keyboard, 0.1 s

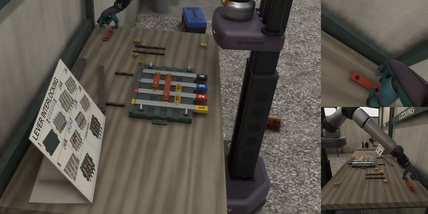R -233 910 1885, 0 100 0, -98 0 19, 21, tips 17 22 106, 17 72 108, 6 44 74, -9 40 66, -21 39 59. Base. Camera 951, 3 60 80, 100 -5 0

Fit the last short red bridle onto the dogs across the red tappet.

> a1 f10
